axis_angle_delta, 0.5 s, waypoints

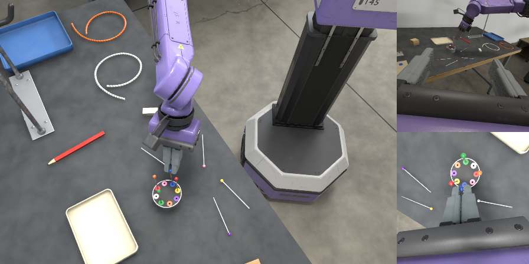R 539 -496 117, 35 -6 -93, -18 -98 -1, 6. L 520 26 274, 0 -100 -7, -100 0 -1, 94. Camera 845 -414 785, -51 -4 -86, -10 100 1

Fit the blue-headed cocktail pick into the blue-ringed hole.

right position: 0.0 0.0 -1.2; rotation: 0.00 -0.85 0.53 0.1; gripper: 0.0
left position: 0.0 0.0 0.0
